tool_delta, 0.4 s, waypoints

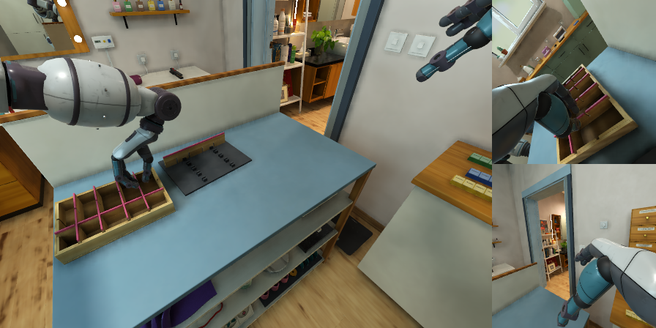R 344 70 417, -30 69 66, 57 -42 70, 119, tips 21 -14 152, 30 130 154, 6 130 155. L -340 460 487, 5 98 -21, 83 8 55, 11, tips 21 -42 153, 30 -73 154, 6 -74 154. Base. Camera 1398, 0 63 77, 100 0 0

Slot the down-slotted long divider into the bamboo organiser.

R499500500t500500500i500500500m500500500 L524562451508525543501t500500500i500500500m500500500 B500500500
